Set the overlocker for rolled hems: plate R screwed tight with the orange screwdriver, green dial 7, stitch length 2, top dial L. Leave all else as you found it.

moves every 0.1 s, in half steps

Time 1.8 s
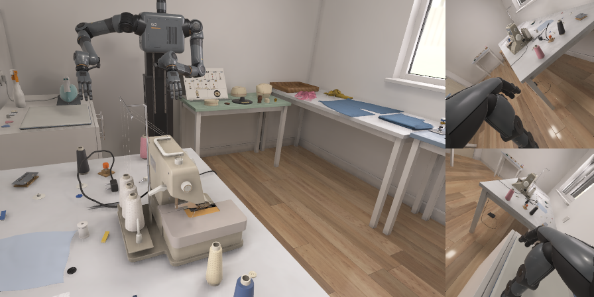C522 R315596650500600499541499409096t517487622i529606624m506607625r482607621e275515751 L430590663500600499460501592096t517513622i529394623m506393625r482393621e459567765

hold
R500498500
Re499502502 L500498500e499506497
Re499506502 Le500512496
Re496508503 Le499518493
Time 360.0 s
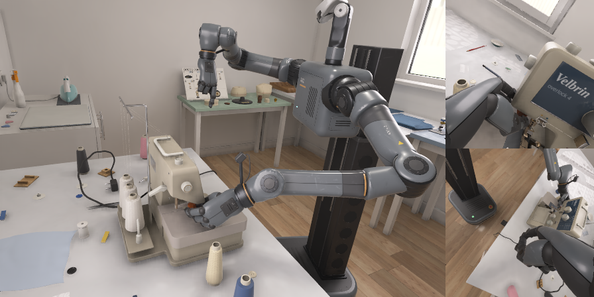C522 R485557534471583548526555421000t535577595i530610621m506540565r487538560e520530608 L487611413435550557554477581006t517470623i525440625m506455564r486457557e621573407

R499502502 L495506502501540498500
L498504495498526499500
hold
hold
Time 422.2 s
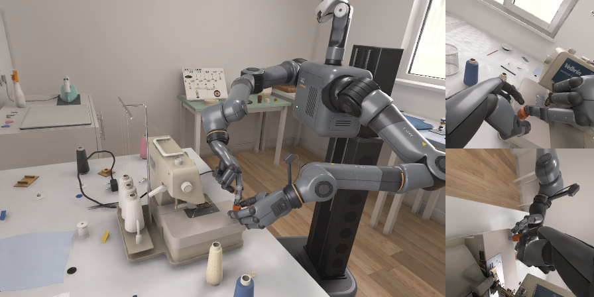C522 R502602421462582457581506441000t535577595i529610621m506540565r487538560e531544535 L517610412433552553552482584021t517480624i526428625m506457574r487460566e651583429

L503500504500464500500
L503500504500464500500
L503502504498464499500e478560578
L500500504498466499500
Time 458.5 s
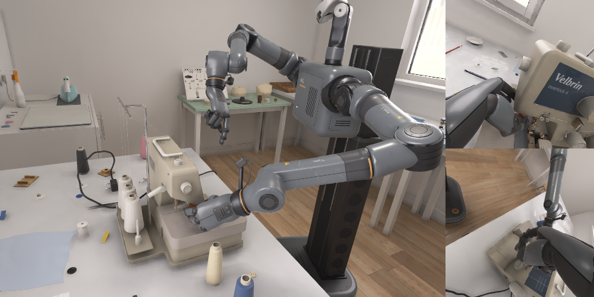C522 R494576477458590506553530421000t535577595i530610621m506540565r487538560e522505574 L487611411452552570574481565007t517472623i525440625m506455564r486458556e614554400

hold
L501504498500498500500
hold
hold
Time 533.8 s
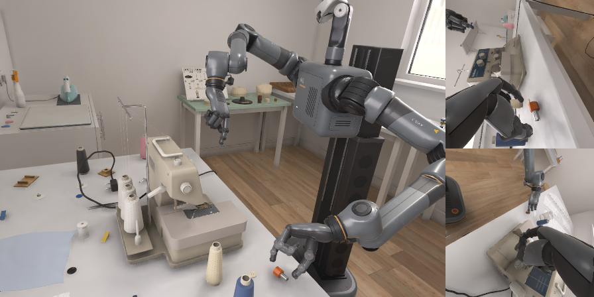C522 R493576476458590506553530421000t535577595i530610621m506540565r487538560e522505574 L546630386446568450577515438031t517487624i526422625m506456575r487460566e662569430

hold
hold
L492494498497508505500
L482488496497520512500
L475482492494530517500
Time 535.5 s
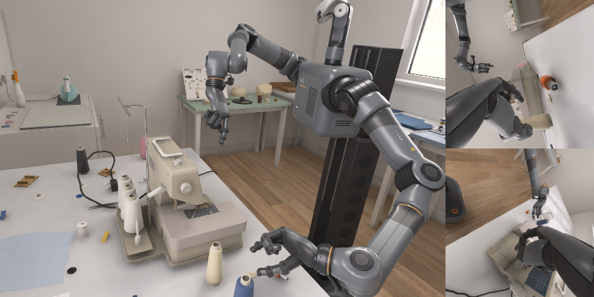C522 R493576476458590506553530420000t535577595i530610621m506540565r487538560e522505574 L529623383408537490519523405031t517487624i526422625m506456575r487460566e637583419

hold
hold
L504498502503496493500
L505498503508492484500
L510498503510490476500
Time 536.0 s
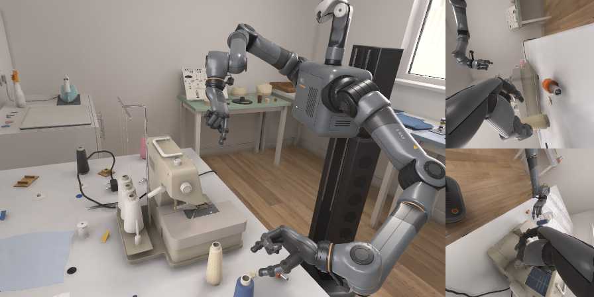C522 R493576476458590506553530420000t535577595i530610621m506540565r487538560e522505574 L530623383411544488525524406031t517487624i526422625m506456575r487460566e639582419

L512496503511488472500
L512496503515488469500
L510498503515488469500
L511498501515488469500
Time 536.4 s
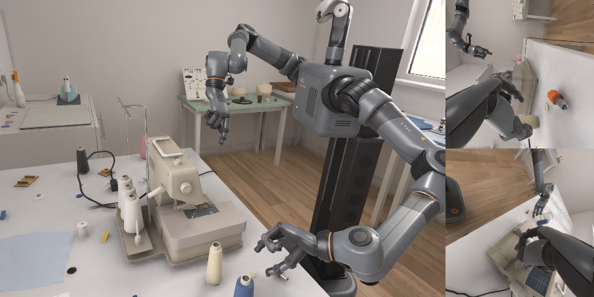C522 R493576476458590506553530420000t535577595i530610621m506540565r487538560e522505574 L533624384425564486539526412031t517487624i526422625m506456575r487460566e643573416

L513498502515488469500
L512498503513486469500
L510498503512486470500
L510500503514488471500
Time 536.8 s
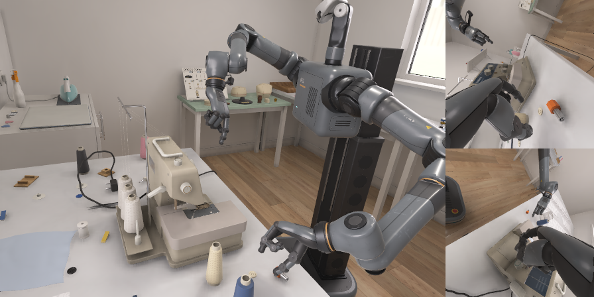C522 R493576476458590506553530420000t535577595i530610621m506540565r487538560e522505574 L536624384443581487553524419031t517487624i526422625m506456575r487460566e644562412

L511504501515488469500
L509508500515488469500
L509508500513488469500
L511510501513488469500
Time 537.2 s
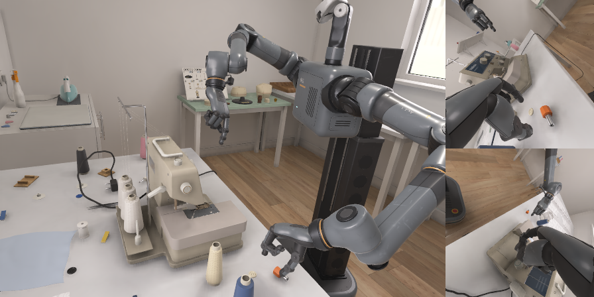C522 R493576476458590506553530421000t535577595i530610621m506540565r487538560e522505574 L539626384464593492565519427031t517487624i526422625m506456575r487460566e640552407

L511510501513486469500
L509510500514486471500
L509512500514488471500
L508512502515488469500
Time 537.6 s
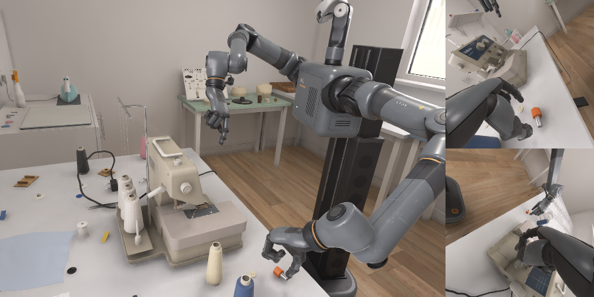C522 R493576476458590506553530420000t535577595i530610621m506540565r487538560e522505574 L541629385484599499574511434031t517487624i526422625m506456575r487460566e633544404

L508512502513488469500
L507510499510490474500
L507506499509492482500
L504504500505494489500
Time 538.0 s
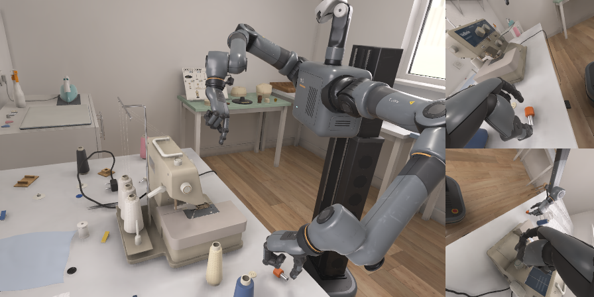C522 R493576476458590506553530420000t535577595i530610621m506540565r487538560e522505574 L544631385504600507581501441031t517487624i526422625m506456575r487460566e625540401

hold
hold
hold
hold
L504512502
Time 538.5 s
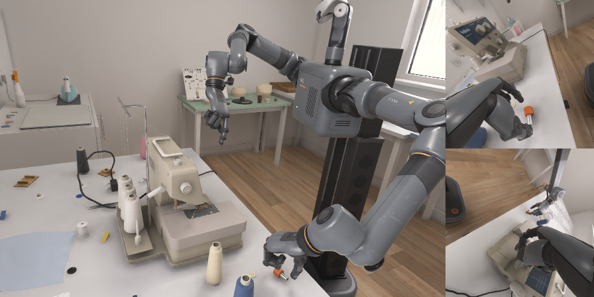C522 R493576476458590506553530420000t535577595i530610621m506540565r487538560e522505574 L544631385504600507581501442031t517487624i526422625m506456575r487460566e624540401

L505522503
L504524502
L500522500
L500516500
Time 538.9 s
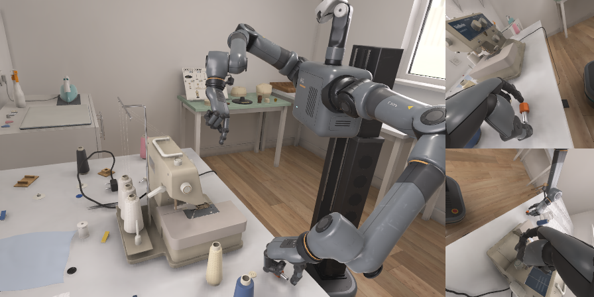C522 R493576476458590506553530421000t535577595i530610621m506540565r487538560e522505574 L544636385504600507581501442031t517487624i526422625m506456575r487460566e624543401

L500510500
L500506500
L500504500
hold
Lt499499499
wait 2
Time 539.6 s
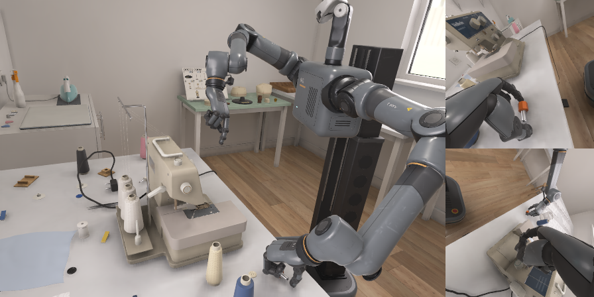C522 R493576476458590506553530420000t535577595i530610621m506540565r487538560e522505574 L544638385504600507581501442030t517486623i526422625m506456575r487460566e624545401

hold
Lt500497500i500503500
Lt500495500i499505500
Li499505500
Lt500496500i499506500
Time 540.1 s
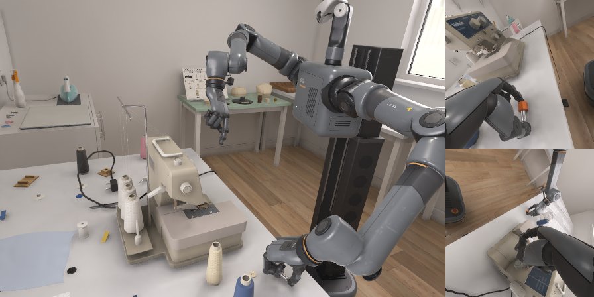C522 R493576476458590506553530420000t535577595i530610621m506540565r487538560e522505574 L544638385504600507581501442024t517482623i526427625m506456575r487460566e624545401

Lt500497500i499506500
Lt500497500i499506500
Lt500498500i500503499
Lt501493499i500507498m500500498r500500498
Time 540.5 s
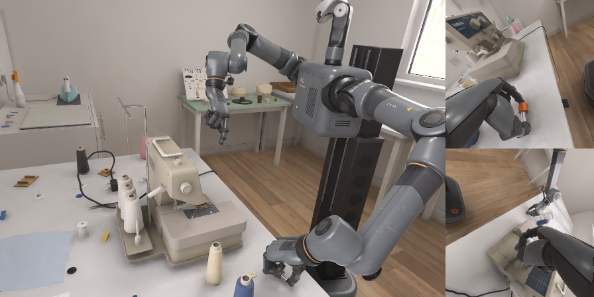C522 R493576476458590506553530420000t535577595i530610621m506540565r487538560e522505574 L544638385504600507581501442022t516481624i526430625m506456575r487460566e624545401

Lt501488498i499510497m500500497r500500497
Li499510497m500500497
Lt501487498i499512497m500500497r500500497
Lm500500497r500500497
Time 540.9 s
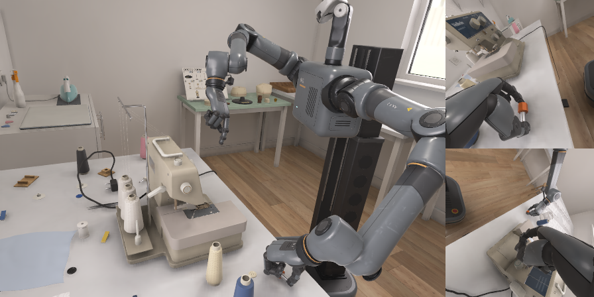C522 R493576476458590506553530420000t535577595i530610621m506540565r487538560e522505574 L544638385504600507581501442020t516480623i526431625m506456571r487460563e624545401

Lt502488498m500500497
Lt503488498m500500497r500500497
hold
Lm500500497r500499497
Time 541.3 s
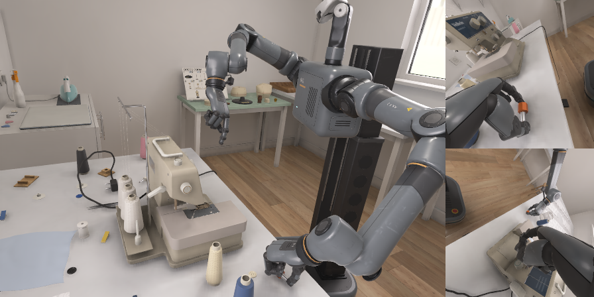C522 R493576476458590506553530420000t535577595i530610621m506540565r487538560e522505574 L544638385504600507581501442020t516480623i526431625m506456567r487459559e624545401

hold
Lm500500497r500499498
hold
hold
L502496501m500499499r500499499
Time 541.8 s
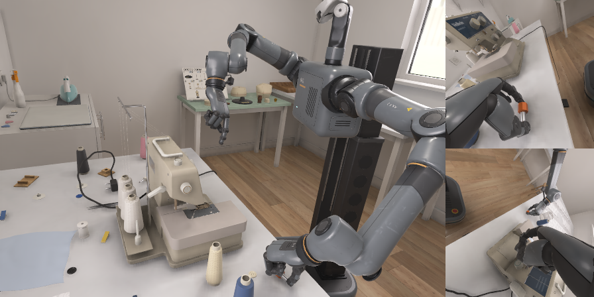C522 R493576476458590506553530420000t535577595i530610621m506540565r487538560e522505574 L544638385504600507581501442020t516480623i526431625m506456564r487458557e624545401

L501494503499500502500
L501494503493500510500
L503494504485500517500
L506496505480500524500
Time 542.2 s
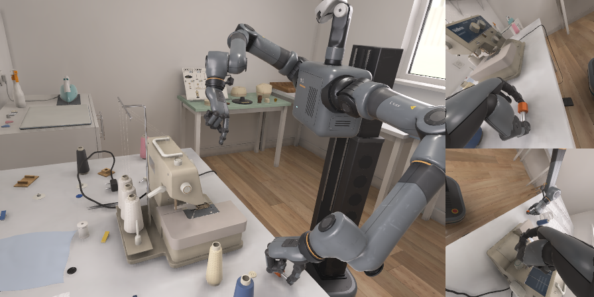C522 R493576476458590506553530420000t535577595i530610621m506540565r487538560e522505574 L544637385498600502581503442020t516480623i526431625m506455563r486457556e628543402

L506496505476500526500
L507498503475500528500
L505498504475500528500
L506500505475500528500
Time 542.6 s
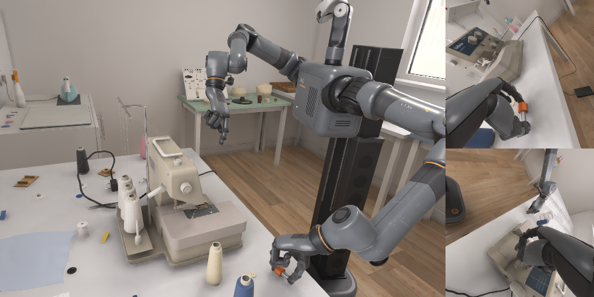C522 R493576476458590506553530421000t535577595i530610621m506540565r487538560e522505574 L545636385478596484580509441020t516480623i526431625m506455563r486457556e641547407

L506502505475500528500
L506502505475500528500
L505502504475500528500
L504504502480500524500
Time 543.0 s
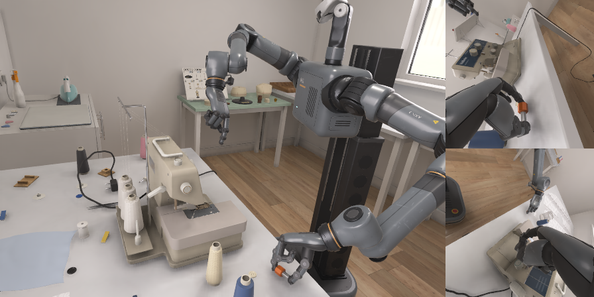C522 R493576476458590506553530421000t535577595i530610621m506540565r487538560e522505574 L545636386461587469578513439020t516480623i526431625m506455563r486457556e654559417

L503506504484500519500
L503504504489500514500
L501504503493500510500
hold
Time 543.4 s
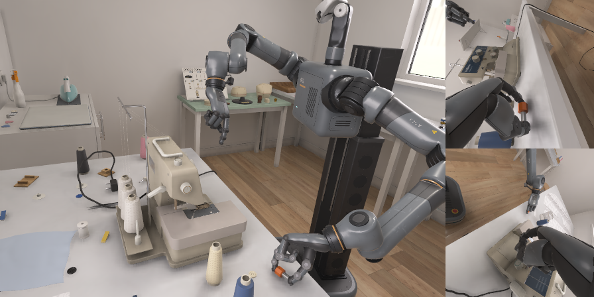C522 R493576476458590506553530421000t535577595i530610621m506540565r487538560e522505574 L546636386450576460576517437020t516480623i526431625m506455563r486457556e658569425

hold
L500500500
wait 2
L502500501
L502502501
L500502500
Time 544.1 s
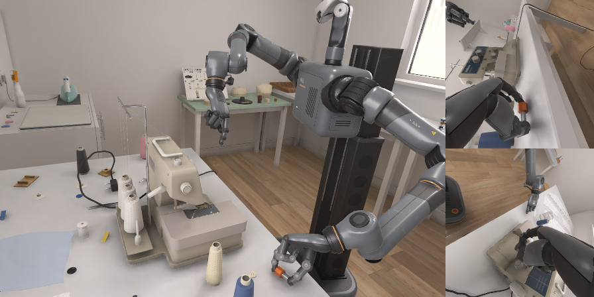C522 R493576476458590506553530420000t535577595i530610621m506540565r487538560e522505574 L546637386449576460576517437020t516480623i526431625m506455563r486457556e658569426

hold
hold
Lt502494499i500506499
Lt500501500i500501500
Li500499500
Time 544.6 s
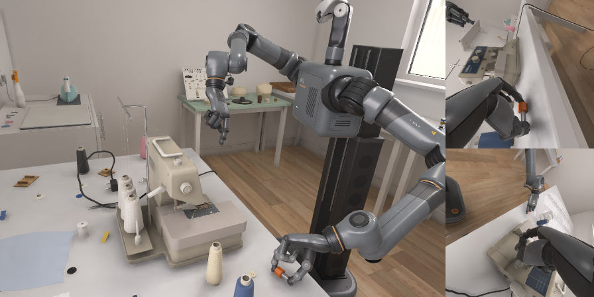C522 R493576476458590506553530420000t535577595i530610621m506540565r487538560e522505574 L546637386450576460576517437021t516480623i526430625m506455563r486457556e658569426

Lt500502500i500499500
Lt500502500i500498500
Lt500503500i500498500
Lt501507500i500493500m500501504r500501504
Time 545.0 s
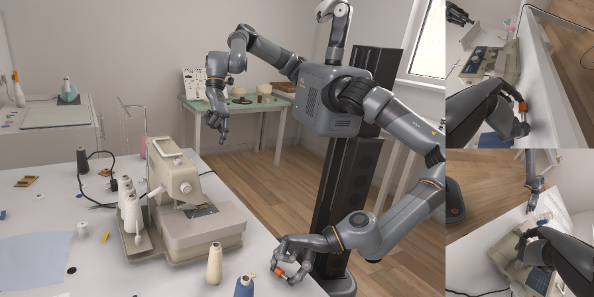C522 R493576476458590506553530420000t535577595i530610621m506540565r487538560e522505574 L546637386449576460576517437025t515482623i526427625m506455563r486457556e658569426

Lt502508501m500502507r500501505
Lm500502507r500500506
Lt503506501m500500506r500501506
Lm500499505r500501505
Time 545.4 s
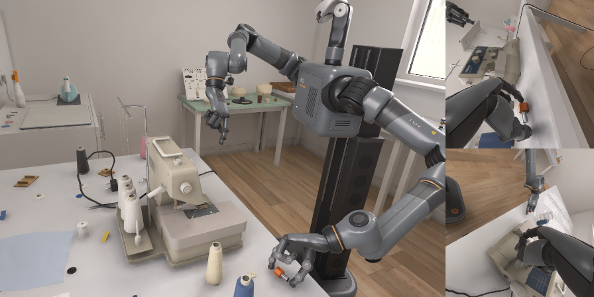C522 R493576477458590506553530420000t535577595i530610621m506540565r487538560e522505574 L545637386449576459576517437031t515487624i526422625m506457571r487458563e658569426

Lt504504500
Lr500501502
Lm500500501
L503500499t504503500
L502494501
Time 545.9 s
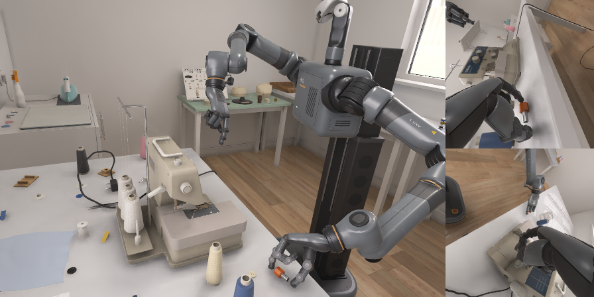C522 R493576477458590506553530420000t535577595i530610621m506540565r487538560e522505574 L546636386450576459576517437034t517489624i526422625m506456575r487460567e658569426

L500486500t504502500
L500478500t502500500
L500474500t498496500
L500472500
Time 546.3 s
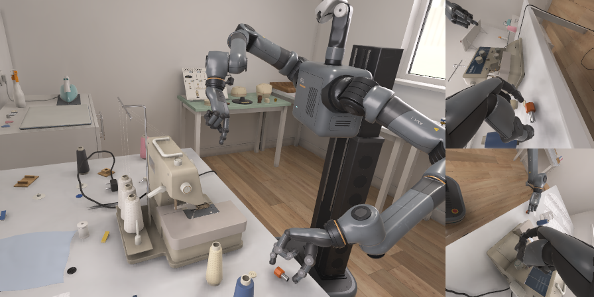C522 R493576476458590506553530421000t535577595i530610621m506540565r487538560e522505574 L546632386450576460576517437033t519488624i526422625m506456575r487460567e659566425

L499478502
L500490500t499498500
hold
hold
hold
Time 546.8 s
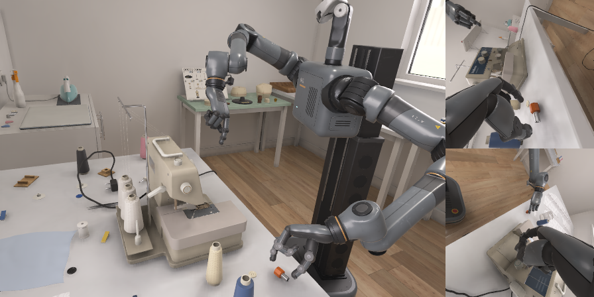C522 R493576476458590506553530421000t535577595i530610621m506540565r487538560e522505574 L546630386450576460576517437031t517486624i526422625m506456575r487460567e659564424

hold
L499498502502488501500i500501500
L498498504503474499500t500496500i500505500m500500499r500500499
L497498505504460500500t500498500i500502500m500500501r500499500
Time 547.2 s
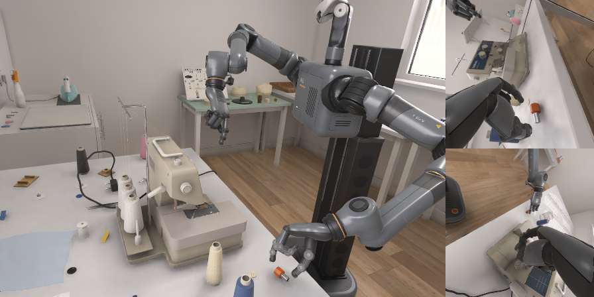C522 R493576476458590506553530421000t535577595i530610621m506540565r487538560e522505574 L546629386455577455583518447028t517484624i526424625m506456574r487460566e660563425

L496498505506452501500t500498500i500502500m500500501
L494498504507450499500t500493499i499507499m500500499r500500499
L494498504505450498500t500499500i500502500m500500499r500501500
L494498504504450500500i500499500
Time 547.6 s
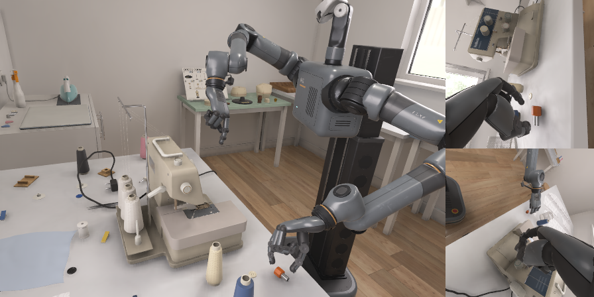C522 R493576476458590506553530420000t535577595i530610621m506540565r487538560e522505574 L545629387474580446597519482022t517481623i526428625m506456574r487460566e659557422

L495498502506450501500m500500501r500500501e468472465
L495498502507450499500
L495500502505448498500
L496502500505448498500
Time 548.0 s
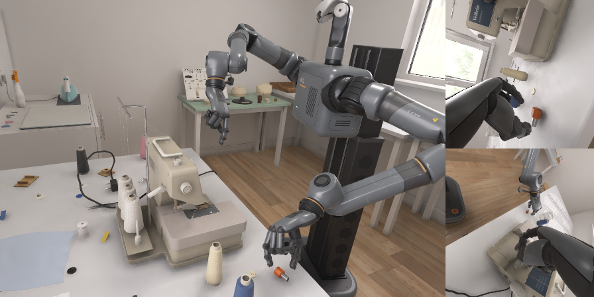C522 R493576476458590506553530420000t535577595i530610621m506540565r487538560e522505574 L544629387495583444596519520025t517483624i526425625m506456575r487460567e652554415

L496502500505450498500
L496502500505450498500
L496504500505450498500e455548487
L494504499507448499500
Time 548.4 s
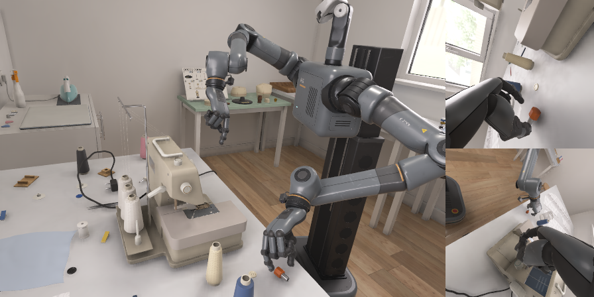C522 R494576476458590506553530421000t535577595i530610621m506540565r487538560e522505574 L544630387516585450582517555025t517483624i526425625m506456575r487460567e644563412

L494504499507450499500
L496504500505458498500
L497502501503468499500
L500500500503482499500
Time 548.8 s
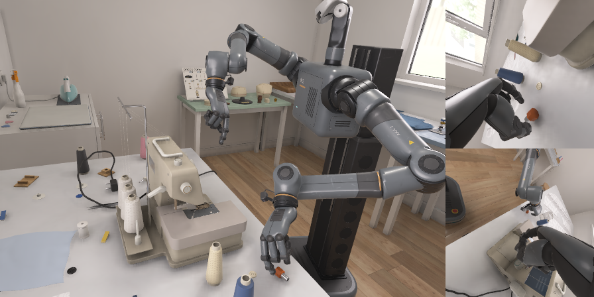C522 R493576476458590506553530420000t535577595i530610621m506540565r487538560e522505574 L544631387529587460563514576025t517483624i526425625m506456575r487460567e635574412

hold
L500498500500498500500
hold
hold
hold
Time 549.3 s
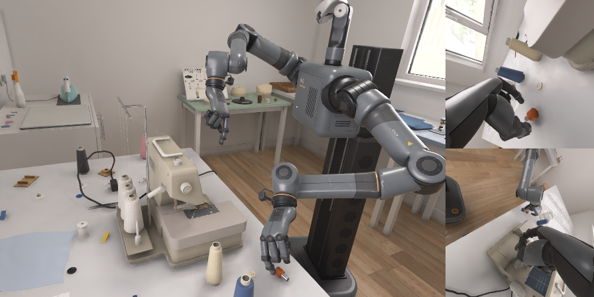C522 R493576476458590506553530420000t535577595i530610621m506540565r487538560e522505574 L544631387529587461562513577025t517483624i526425625m506456575r487460567e634575412

L500512500498502499500t500498500i500502500e499494497
L503522499t500494499i500504499m500500499r500500499
L503522499500502500500t500497500i500502500m500500499r500499500
L500520500t500498500i500502500r500499500
